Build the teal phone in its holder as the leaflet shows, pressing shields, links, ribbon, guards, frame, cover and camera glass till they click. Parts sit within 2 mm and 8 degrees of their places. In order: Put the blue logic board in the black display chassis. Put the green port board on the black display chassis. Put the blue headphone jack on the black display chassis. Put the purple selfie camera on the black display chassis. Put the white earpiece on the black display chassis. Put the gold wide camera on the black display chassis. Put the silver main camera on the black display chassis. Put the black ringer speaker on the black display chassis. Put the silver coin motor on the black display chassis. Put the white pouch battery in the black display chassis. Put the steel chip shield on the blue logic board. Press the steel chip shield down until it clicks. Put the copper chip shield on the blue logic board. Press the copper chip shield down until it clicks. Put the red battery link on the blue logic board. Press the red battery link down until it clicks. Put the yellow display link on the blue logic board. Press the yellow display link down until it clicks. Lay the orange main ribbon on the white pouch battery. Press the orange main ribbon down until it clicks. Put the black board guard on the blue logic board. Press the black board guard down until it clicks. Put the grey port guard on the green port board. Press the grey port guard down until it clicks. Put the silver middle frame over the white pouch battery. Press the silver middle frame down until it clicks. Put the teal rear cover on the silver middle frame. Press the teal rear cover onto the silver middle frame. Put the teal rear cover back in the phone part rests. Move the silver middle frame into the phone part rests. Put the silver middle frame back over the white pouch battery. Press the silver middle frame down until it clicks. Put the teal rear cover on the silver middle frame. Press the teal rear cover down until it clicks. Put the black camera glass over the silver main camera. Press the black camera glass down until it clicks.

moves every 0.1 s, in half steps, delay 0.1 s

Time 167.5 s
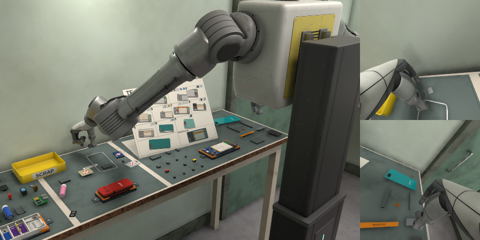C521 R598648658500600500476500597009t517532622i518569624m507547580r489544571e682557617 L403662581503600508594500467013t516470622i518429624m507453580r489457571e457593486

L505518509
L506532513500498500500
L504536513
L505532509
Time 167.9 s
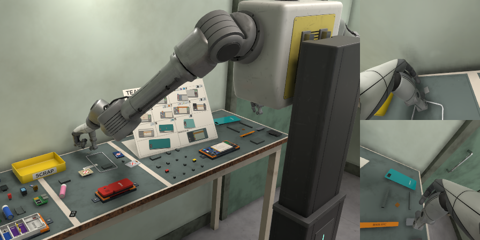C521 R598648658500600500476500597009t517532622i518569624m507547580r489544571e682557617 L404668584503600508595500468013t516470622i518429624m507453580r489457571e460595491

L502520501
L501510496
L501506496
hold
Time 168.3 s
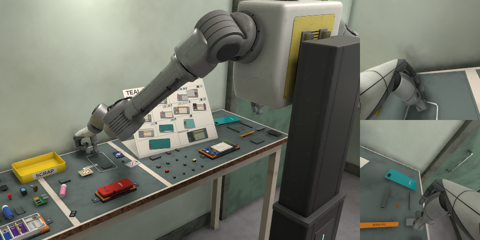C521 R598648658500600500476500597009t517532622i518569624m507547580r489544571e682557617 L404671584503600508595500468013t516470622i518429624m507453580r489457571e461596493

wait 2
Lt501497500i500504500
Lt501495500i500505500
Li500505500
Lt501495500i501505500
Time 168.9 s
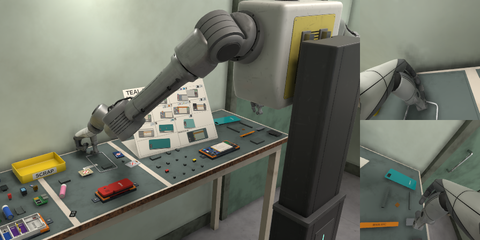C521 R598648658500600500476500597009t517532622i518569624m507547580r489544571e682557617 L404671585503600508595500468008t517467622i518432624m507453580r489457571e462596493

Lt501496500i501505500
Lt501496500i501505500
Lt500499500i500502500
Lt500498499i500502499m500500499r500500499
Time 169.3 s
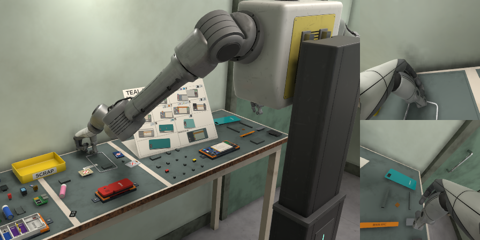C521 R598648658500600500476500597009t517532622i518569624m507547580r489544571e682557617 L404671584502600508595500468003t517463623i519436624m507453580r489457571e462596493

L499498496m500500497r500500497
L499496496t500497499i500503499
L499490496m500500497r500500497
L501482498e491490499
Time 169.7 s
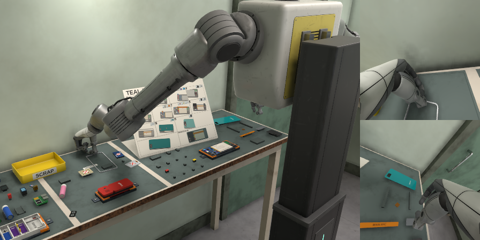C521 R598648658500600500476500597009t517532622i518569624m507547580r489544571e682557617 L404671584503600508595500468003t517464622i519436624m507453578r489457569e461596493

L501474498e488488495
L499466498m500500498r500499499e486488494
L505460490e486490481
L516450478500502500500e484490461
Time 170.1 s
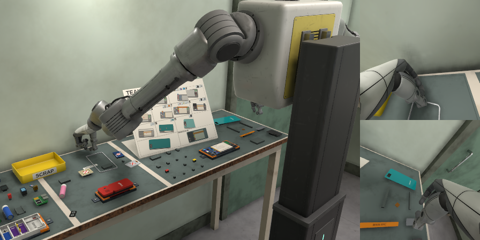C521 R598648658500600500476500597009t517532622i518569624m507547580r489544571e682557617 L404666584502600508595500468003t517464622i519436624m507453575r489456567e458594490

L537456455500506500500e486496435
L555474433500508500500e494504412
L569492416501508498500e504510398
L573500411501510498500e510508397
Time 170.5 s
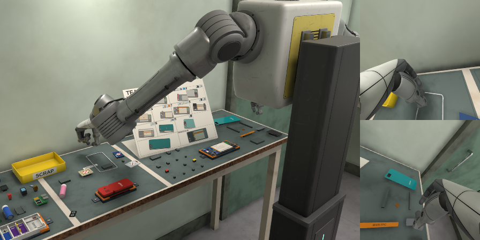C521 R598648658500600500476500597009t517532622i518569624m507547580r489544571e682557617 L415658572502600509593501464003t517464622i519436624m507453575r489456567e457594472

L573502411499510498500e513504400
L574502413499510498500e517500405
L579502424499510498500e522500416
L591500443500510500500e526504434
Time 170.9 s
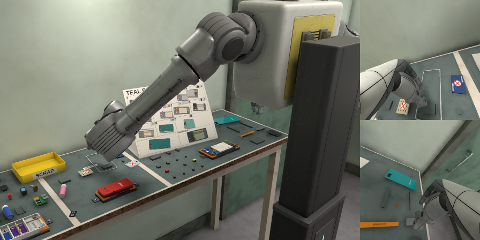C521 R598648658500600500476500597009t517532622i518569624m507547580r489544571e682557617 L427658557503600509591501458003t517464622i519436624m507453575r489456567e460595452

L600502472500510500500
L606502505499510498500
L607500528499510498500
L608500538499510498500e527536534
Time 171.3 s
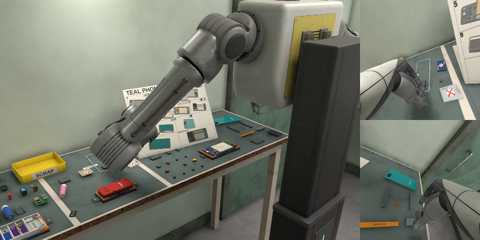C521 R598648658500600500476500597009t517532622i518569624m507547580r489544571e682557617 L448659553503600509588501452003t517464622i519436624m507453575r489456567e467600449

L605500537500510500500e528534537
L605500537500510500500e531536539
L607500534502510499500e536538541
L607498536501510498500e539536545
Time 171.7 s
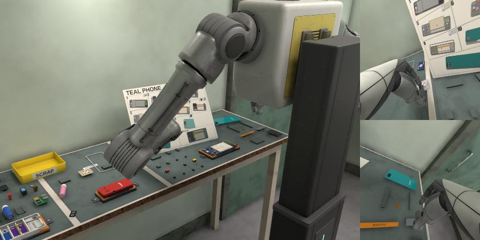C521 R598648658500600500476500597009t517532622i518569624m507547580r489544571e682557617 L470659561504600508584501446003t517464622i519436624m507453575r489456567e473607456

L607498536499510498500e542534548
L605500537500510500500e542532550
L605500535500510500500e545532551
L605498535502510499500e547530552
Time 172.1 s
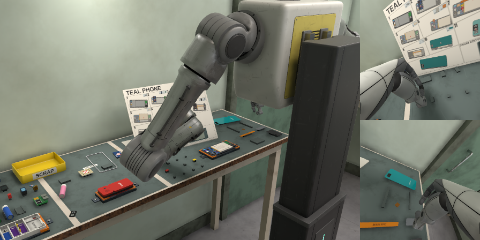C521 R598648658500600500476500597009t517532622i518569624m507547580r489544571e682558617 L492659568504600508580501441003t517464622i519436624m507453575r489456567e483614466

L605498535502510499500e550528554
L605500535499510498500e552524555
L604500533499510498500e555520556
L605498535502510499500e555518556
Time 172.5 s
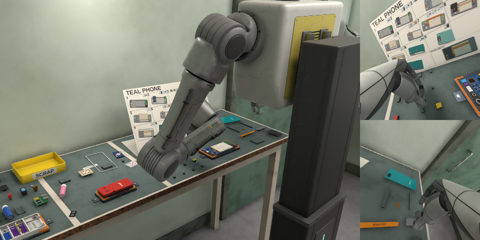C521 R598648658500600500476500597009t517532622i518569624m507547580r489544571e682557617 L514659575505600508576501435003t517464622i519436624m507453575r489456567e494619477

L605500535502510499500e557516556
L605500535500510500500e559512557
L588506529500508500500e552508547
L560514519e536504529
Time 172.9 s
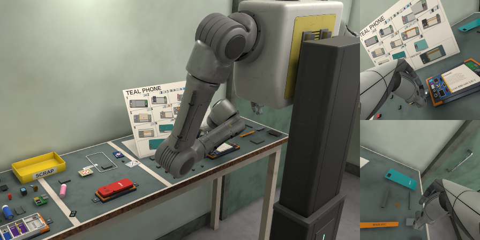C521 R598648658500600500476500597009t517532622i518569624m507547580r489544571e682558617 L535659583505600508571502430003t517464622i519436624m507453575r489456567e506622487

L530520508501502498500
L510518499
L499512498
L497506497
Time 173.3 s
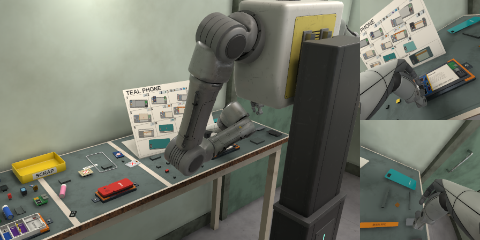C521 R598648658500600500476500597009t517532622i518569624m507547580r489544571e682558617 L541663585506600508570501429003t517464622i519436624m507453575r489456567e508622488

L499504498
hold
hold
hold
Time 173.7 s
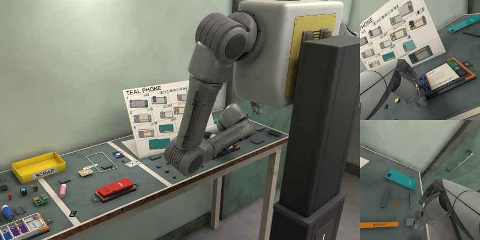C521 R598648658500600500476500597009t517532622i518569624m507547580r489544571e682558617 L541664585506599508570501429003t517464622i519436624m507453575r489456567e508622488

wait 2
L499504498
L499510498
L499512498
L501510498
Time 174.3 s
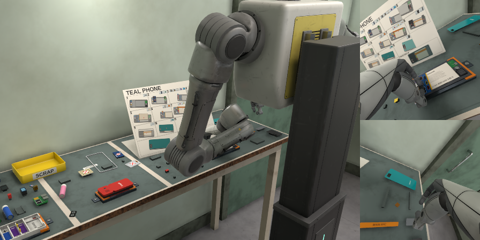C521 R598648658500600500476500597009t517532622i518569624m507547580r489544571e682558617 L541665585506599508570501429003t517464622i519436624m507453575r489456567e508622488

L501508498
hold
L499502498
Lt499498500
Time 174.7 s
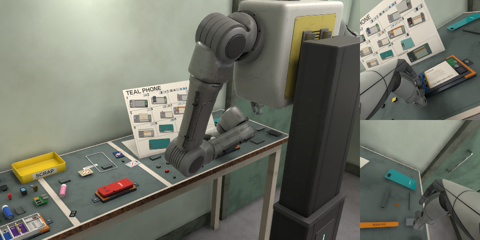C521 R598648658500600500476500597009t517532622i518569624m507547580r489544571e682558617 L541667585506599508570501429003t517464622i519436624m507453575r489456567e509623488

Lt500499500i500501500
Lt500501500i500499500
hold
Lt500502500i500498500
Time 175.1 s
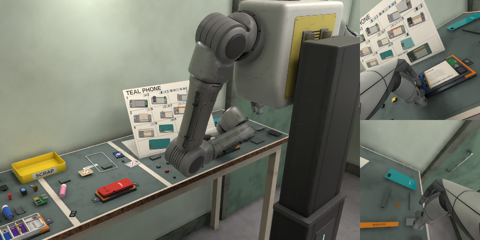C521 R598648658500600500476500597009t517532622i518569624m507547580r489544571e682558617 L541667585506599508570501429003t517464623i519436624m507453575r489456567e509623488

Lt499503500i499496500m500500502r500500502
Lr500501503
Lm500500502r500501503
Lm500500502r500500503
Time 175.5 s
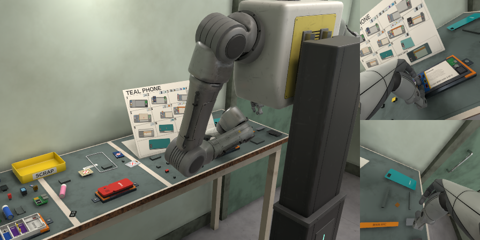C521 R598648658500600500476500597009t517532622i518569624m507547580r489544571e682558617 L541667585506599508570501429008t517467623i518432624m507453576r489456569e509623488

L499492498m500500502r500500502
L499488498m500500502
L499486498m500500502
L501486496498502501500t500501500i500499500m500500502
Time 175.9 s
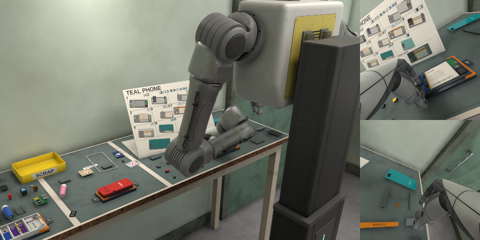C521 R598648658500600500476500597009t517532622i518569624m507547580r489544571e682558617 L541666585506599508570501429009t517467623i518431624m507453578r489457571e509623488

L502488485487506498500t500503500i500497500
L503490476477510494500
L503492474475512495500e490496514
L502492479479510494500e490496516
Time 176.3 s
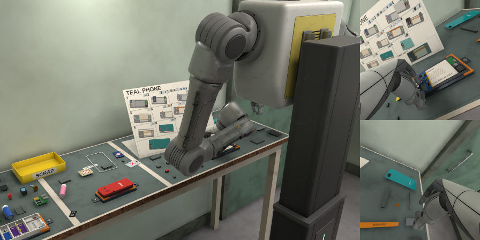C521 R598648658500600500476500597009t517532622i518569624m507547580r489544571e682558617 L542664581509600495566491425013t516470623i518428624m507453580r489457571e508622489

L499494484486506496500e493496512
L501496489491504497500
hold
L501498496
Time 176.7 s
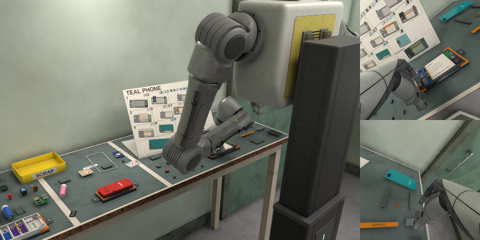C521 R598648658500600500476500597009t517532622i518569624m507547580r489544571e682558617 L542663579511599488563484424013t516470623i518428624m507453580r489457571e506622490

hold
hold
L507504508
L511508515
L510508514
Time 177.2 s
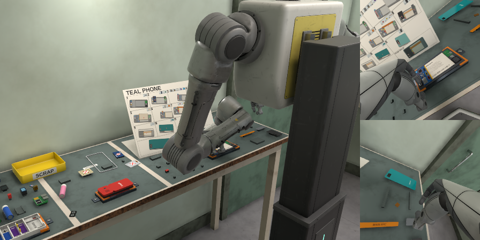C521 R598648658500600500476500597009t517532622i518569624m507547580r489544571e682558617 L543664580511599487563483424013t516470623i518428624m507453580r489457571e508622492

L503508503
L499508498500498500500
L499506496
L499504498
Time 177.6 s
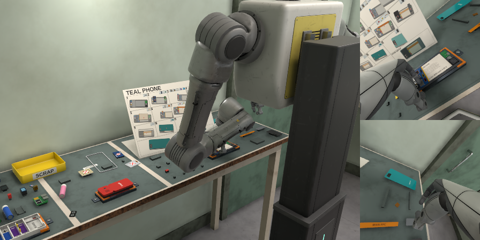C521 R598648658500600500476500597009t517532622i518569624m507547580r489544571e682558617 L543666581511599487564483425013t516470623i518428624m507453580r489457571e509622493

L501506498
L501508498i500499500
L501512496i499499500
L501518496
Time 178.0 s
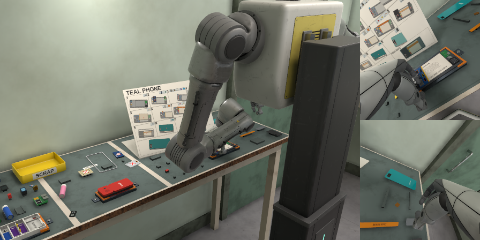C521 R598648658500600500476500597009t517532622i518569624m507547580r489544571e682558617 L543667581511599488564484425012t516470623i518430622m507453580r489457571e509622492

L501522496i499498502
L503528495i499496503
L504532493i498495505
L506532492i498493506
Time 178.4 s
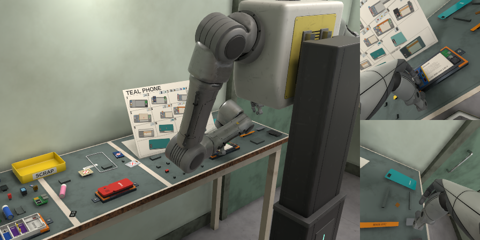C521 R598648658500600500476500597009t517532622i518569624m507547580r489544571e682558617 L543668582510599489564485425011t516470623i519433619m507453580r489457571e509622492

L506528492i497491508
L508514491i497489509
L507500489i497488510e497500505
L506490492i497487509
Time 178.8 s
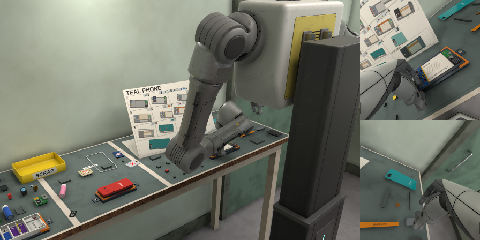C521 R598648658500600500476500597009t517532622i518569624m507547580r489544571e682558617 L543668582510599490564486425011t516470623i519432621m507453580r489457571e509622492

L502486493496502499500i497488507
L499486496498502501500i498489505
L499488496501500502500i498492502
L499486496506500505500i499496500
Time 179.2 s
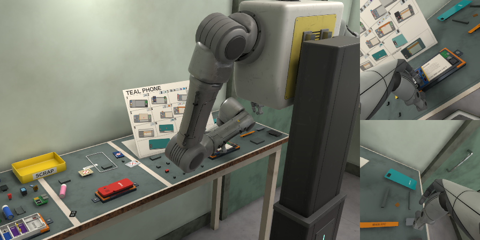C521 R598648658500600500477500597009t517532622i518569624m507547580r489544571e682558617 L544665581510599488564485424017t516470623i516421629m507453580r489457571e508622493

L499482496508500506500i501505497
L490478501511500509500i502508496
L482476503512500511500i502508496
L482482503511500509500
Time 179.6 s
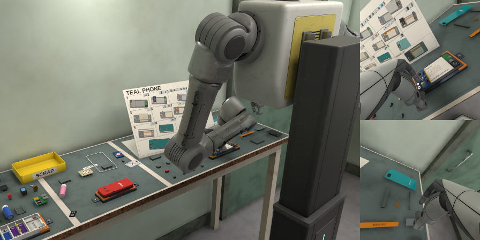C521 R598648658500600500476500597009t517532622i518569624m507547580r489544571e682558617 L542661582505600495564493424015t516470623i517425625m507453580r489457571e507622492

L487488504509500508500i500502499
L492494502
L496496499502500501500
hold
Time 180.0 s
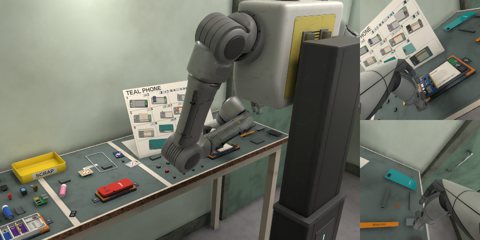C521 R598648658500600500476500597009t517532622i518569624m507547580r489544571e682558617 L539659583500600500564500424013t516470623i518428624m507453580r489457571e506621492

hold
hold
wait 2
R491512499501504502500 L483496486t501496500i501504500
R482526501499506504500e484532501 L464490471t501494498i501505498e468496476
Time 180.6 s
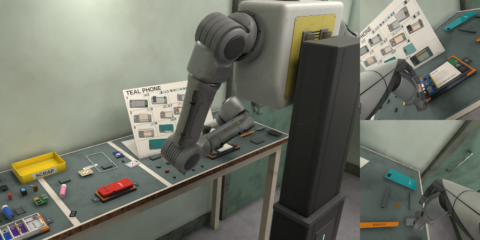C521 R598648658500600500477500597009t517532622i518569624m507547580r489544571e682559617 L539659583501600500564500424013t516470623i518428624m507453580r489457571e505621491

R468544506498508507500e475552499 L442486455t502481494i503518492m500500497r500500497e449492457
R461552508499508509500e469562495 L427484445t500499500i500501500m500499500r501500500e441488443
R466546506499508509500e472558492 L420484437t500491498i501508498m500500499r500500499e440484433
R476530505500506508500e481540493 L420482437501500502500t498509503i498492504m500500502r500500502e439480431
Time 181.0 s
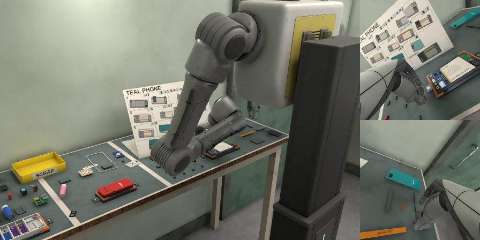C521 R592658660495600499482500598009t517532622i518569624m507547580r489544571e676570616 L526656574501600500564500423000t518460620i519438621m507453579r490457570e493619479

R488518502 L420480437e441474430
R493510498501502502500 L420482437e440470428
R498504499 L420482437e442464426
R498502499 L418482437e444460425
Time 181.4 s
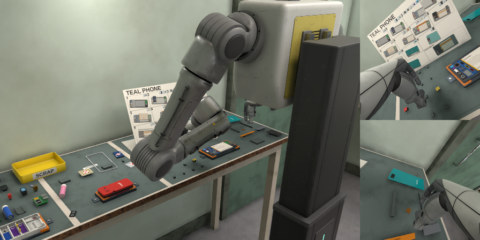C521 R589662661492600499485500599009t517532622i518569624m507547580r489544571e674573616 L510652562500600500564500423007t517466622i518433623m507453580r489457572e480613464

L419482439e448452424
L423484440e451450427
L442486453
L463490469
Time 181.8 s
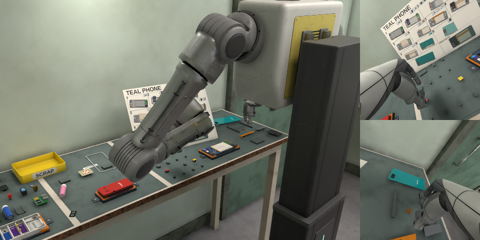C521 R589662661492600499485500599009t517532622i518569624m507547580r489544571e674574616 L493649550500600500564500423008t517466622i518432623m507453580r489457572e471603449

L482494482
L489496491
hold
hold
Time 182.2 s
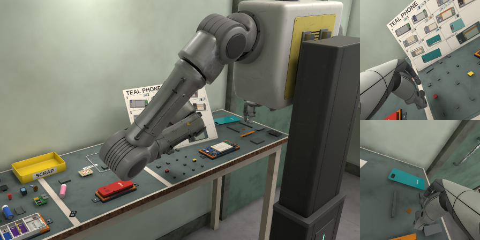C521 R589662661492600499485500599009t517532622i518569624m507547580r489544571e674574616 L489648547500600500564500424008t517466622i518432623m507453580r489457572e469601446

hold
hold
hold
R499496496
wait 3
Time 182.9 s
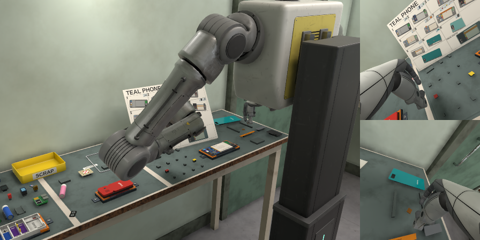C521 R588662661492600499485500599009t517532622i518569624m507547580r489544571e674574616 L489648547500600500564500424008t517466622i518432623m507453580r489457572e469601446

R495506497501508502500
R491516497499514502500
R488530493501518502500
R484536495500520500500
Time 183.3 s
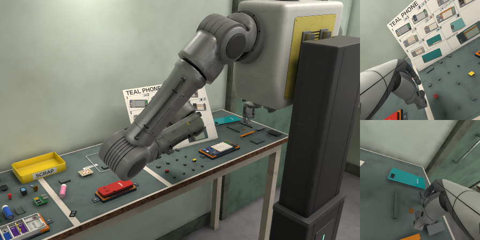C521 R587665660491600499493500600009t517532622i518569624m507547580r489544571e672579614 L489648547500600500564500424008t517466622i518432623m507453580r489457572e469601446

R488534493500514500500
R494524495500508500500
R501514498502502499500
R501508498
